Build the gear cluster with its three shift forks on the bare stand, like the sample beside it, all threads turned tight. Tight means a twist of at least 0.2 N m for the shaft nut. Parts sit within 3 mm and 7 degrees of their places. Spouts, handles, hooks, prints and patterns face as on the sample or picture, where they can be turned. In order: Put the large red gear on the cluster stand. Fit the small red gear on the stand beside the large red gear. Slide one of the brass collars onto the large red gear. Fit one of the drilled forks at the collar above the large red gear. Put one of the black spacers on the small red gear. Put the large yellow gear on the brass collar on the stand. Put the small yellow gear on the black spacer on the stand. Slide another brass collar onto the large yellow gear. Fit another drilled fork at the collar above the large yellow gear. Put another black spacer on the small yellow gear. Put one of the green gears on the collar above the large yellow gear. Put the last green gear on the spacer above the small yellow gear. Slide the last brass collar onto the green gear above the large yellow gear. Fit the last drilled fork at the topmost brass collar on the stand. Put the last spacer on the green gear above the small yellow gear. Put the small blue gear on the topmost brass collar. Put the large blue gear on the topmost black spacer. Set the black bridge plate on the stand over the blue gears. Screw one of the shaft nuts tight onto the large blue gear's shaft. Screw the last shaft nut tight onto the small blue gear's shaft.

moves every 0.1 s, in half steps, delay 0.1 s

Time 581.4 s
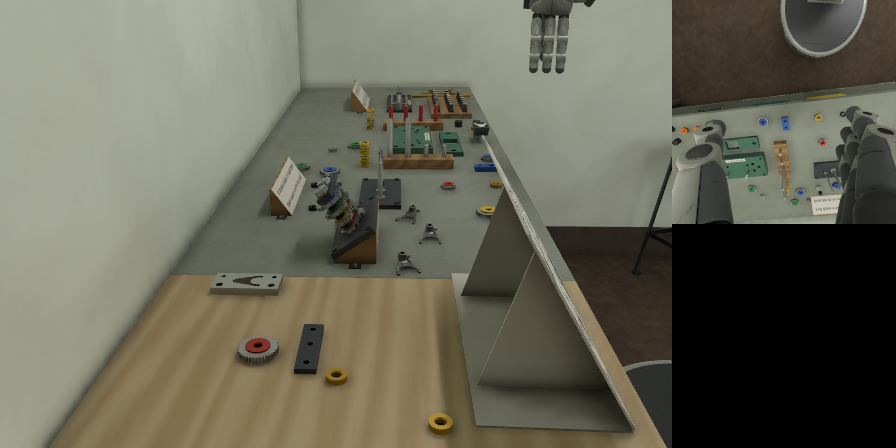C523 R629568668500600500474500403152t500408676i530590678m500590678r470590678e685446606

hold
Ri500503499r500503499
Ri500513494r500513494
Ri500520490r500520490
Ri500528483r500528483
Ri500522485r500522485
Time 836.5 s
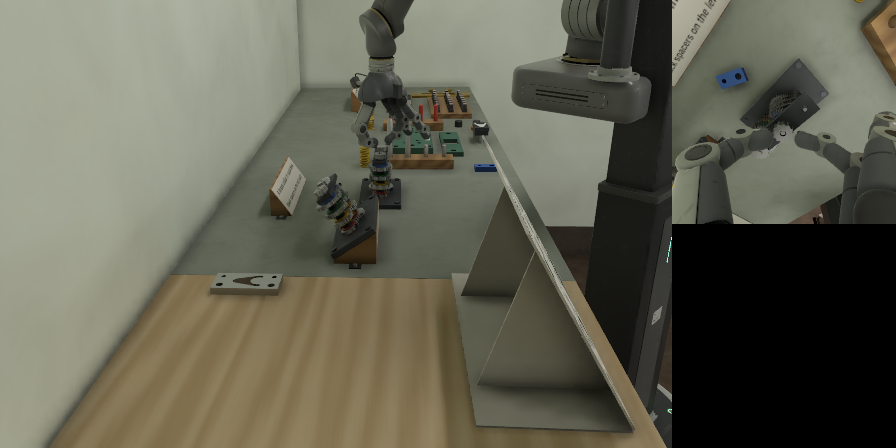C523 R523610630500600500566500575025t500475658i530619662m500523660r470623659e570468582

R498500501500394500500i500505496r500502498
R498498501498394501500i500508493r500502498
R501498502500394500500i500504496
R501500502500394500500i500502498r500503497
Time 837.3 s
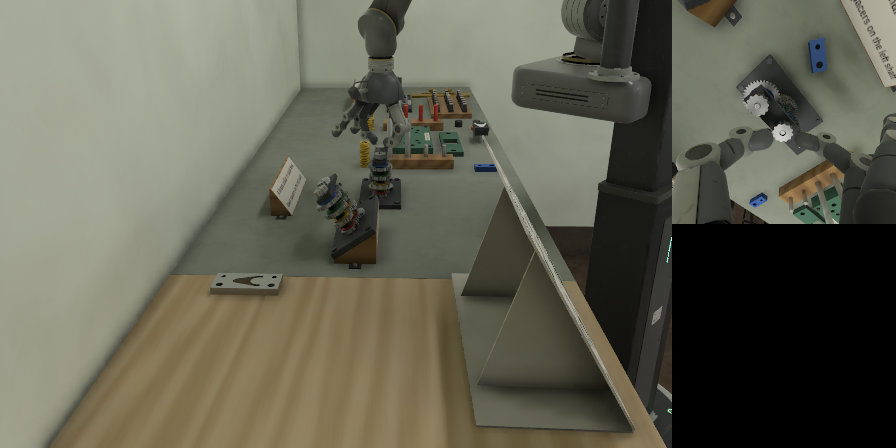C523 R523610630500600500420500559025t500475658i530625657m500523660r470622659e573460603

R500498500500394500500
R502498499500394500500
R500500500500394500500
R500500500499394498500
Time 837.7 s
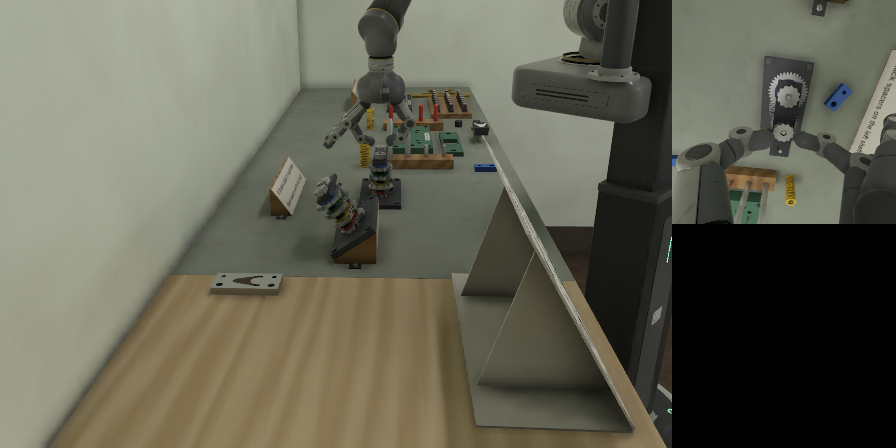C523 R523610630500600500402500481025t500475658i530625657m500523660r470622659e575459613

R500500500499394498500e505500535
R502500499498394501500
R501500497498394501500
R502500499500394500500
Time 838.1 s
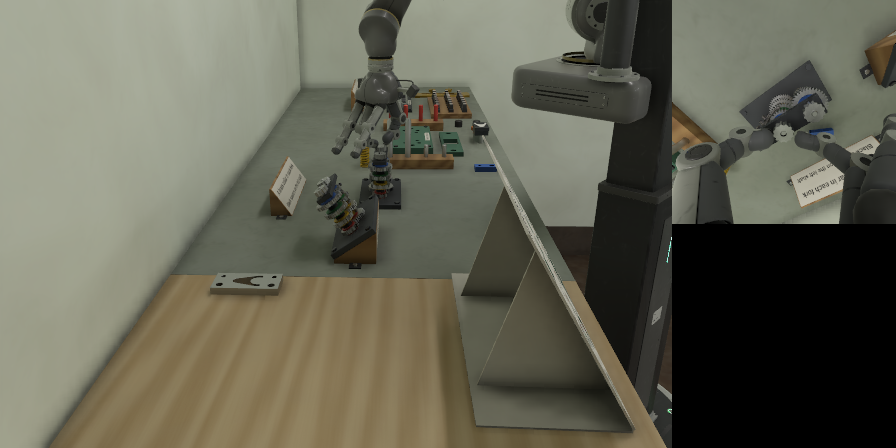C523 R523610629500600500448500415025t500475658i530625657m500523660r470622659e577458621

R500500500500394500500
R502500499500394500500
R503500501500394500500e506502532
R503500501500398500500
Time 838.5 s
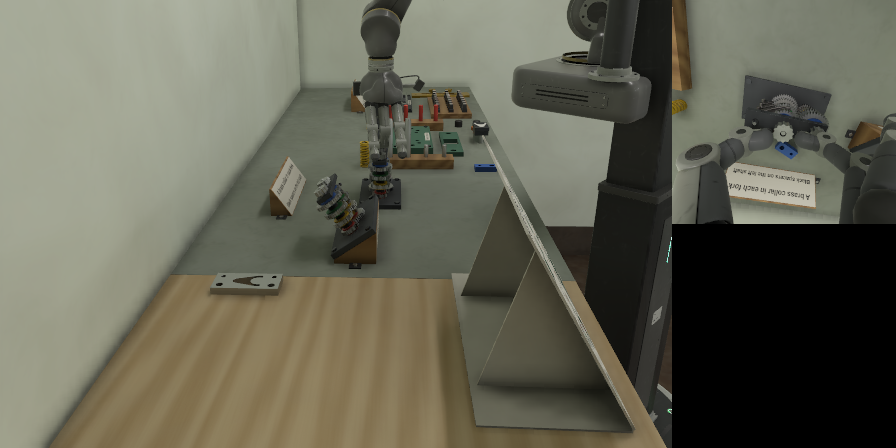C523 R523610629500600500527500404025t500475658i530625657m500523660r470622659e578459629

R500500500500414500500
R500500500500432500500
R500502500500450500500
R502504499500464500500
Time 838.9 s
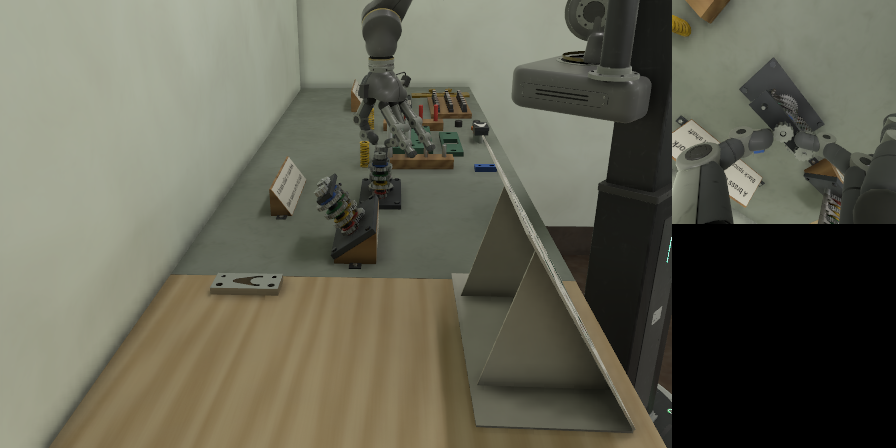C523 R523610629500600500574500433025t500475658i530625657m500523660r470622659e579460635

R502502499500482500500
hold
R500500500498500501500
hold
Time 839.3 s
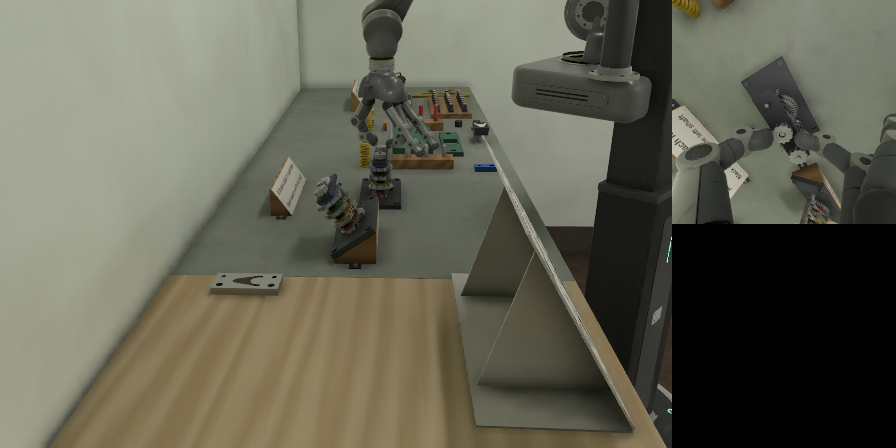C523 R523611629500600500579500439025t500475658i530625657m500523660r470622659e580460636

R500500500500500500500
hold
Rt500504500m500496500r500503497
R501502502500504500500t500505500m500495500
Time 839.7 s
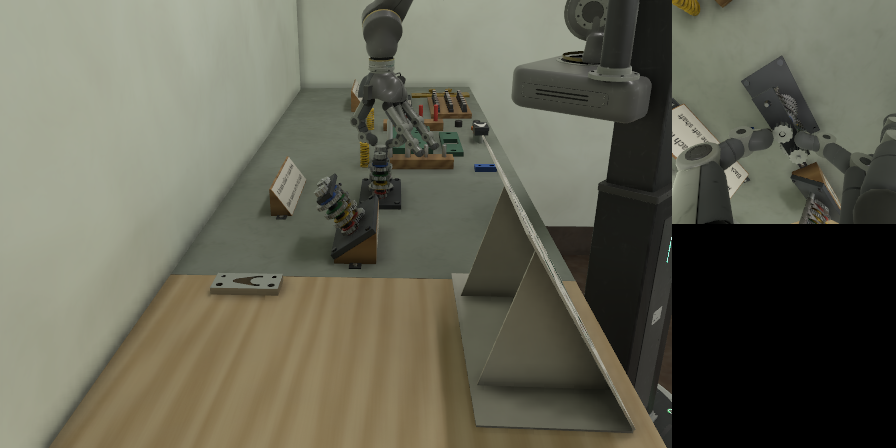C523 R523611629500600500579500439024t500475658i530625657m500523660r470622659e579460636

R501502502500508500500m500495500
R502502499500508500500t500499500m500495500r500503497
R501500497500512500500t500502498i500499501m500496498
R501500497500530500500t500508495i500495505m500486492r500500499
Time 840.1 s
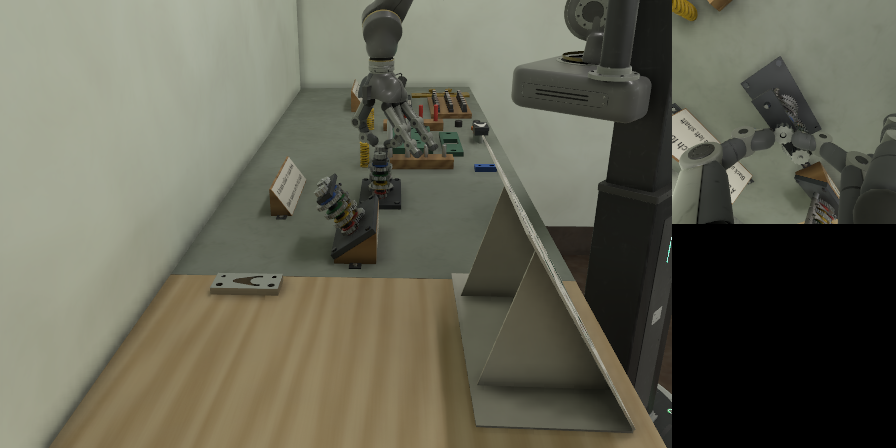C523 R523611629500600500575500434019t500476659i530625657m500518661r470621660e579460636

R500500500500554500500t500515492i500493506m500479487r500497503
R500500500500578500500t500517490i500493506m500476484r500494505
R498500501500594500500t500518490i500492506m500475484r500493505e491496461
R498500501500600500500i500492506m500474484r500493505
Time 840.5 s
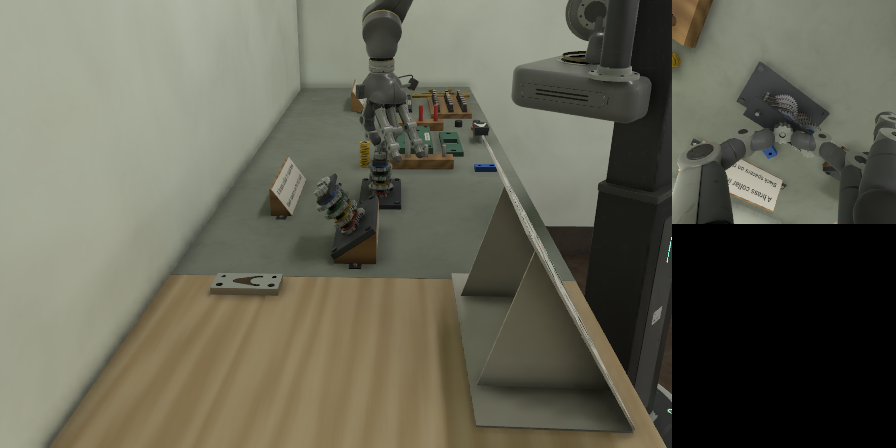C523 R523611629500600500528500404018t500477658i530617664m500519660r470615665e578459629

R498500501500600500500i500492506r500494504
R498500501500600500500i500492505r500493504
R498500501500602500500i500492505r500493504
R498500501500602500500r500493504
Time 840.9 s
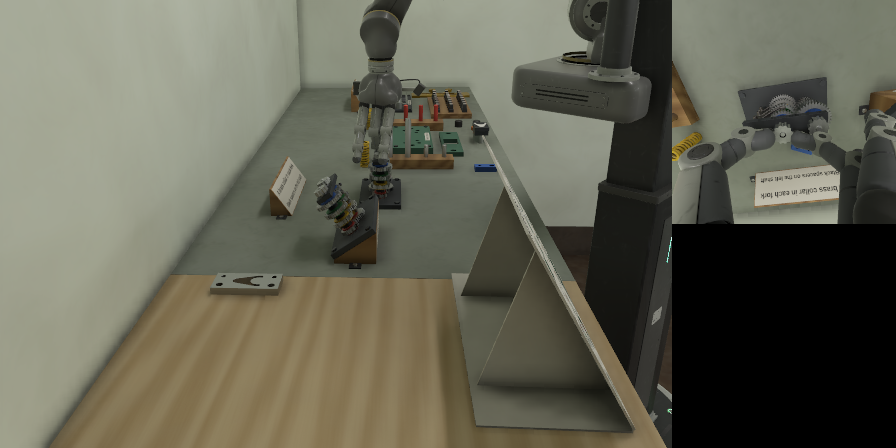C523 R523611629500600500452500412018t500477659i530607671m500519660r470606671e576459622

R498500501500600500500i500494503r500493504
R499500503500600500500e492502462
R499500503500600500500i500495502r500495502
R499500503500600500500i500495502
